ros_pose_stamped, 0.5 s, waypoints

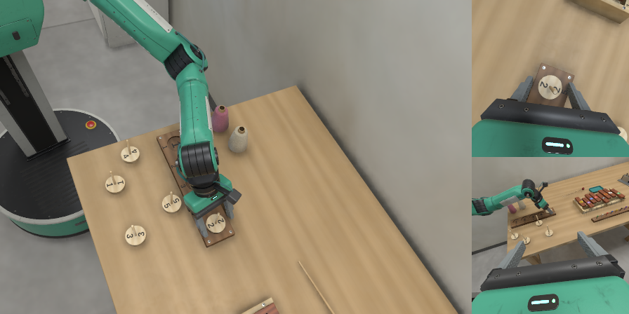R 606 -153 286, 35 79 -51, 92 -39 3, 110. L 769 241 34, 47 0 -88, 0 -100 0, 72. Camera 959 -1 892, -31 40 -86, 61 78 14
right_pose: {position: {x: 0.6060, y: -0.1528, z: 0.2861}, orientation: {x: -0.721, y: -0.484, z: -0.420, w: 0.264}}
right_gripper: {position: 0.1100}
left_pose: {position: {x: 0.7690, y: 0.2415, z: 0.0343}, orientation: {x: 0.971, y: 0.000, z: 0.240, w: 0.002}}
left_gripper: {position: 0.0720}

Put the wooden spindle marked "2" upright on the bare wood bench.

right_pose: {position: {x: 0.6059, y: -0.1528, z: 0.2862}, orientation: {x: -0.721, y: -0.484, z: -0.421, w: 0.264}}
left_pose: {position: {x: 0.7689, y: 0.2414, z: 0.0389}, orientation: {x: 0.971, y: 0.000, z: 0.240, w: 0.002}}
left_gripper: {position: 0.0360}
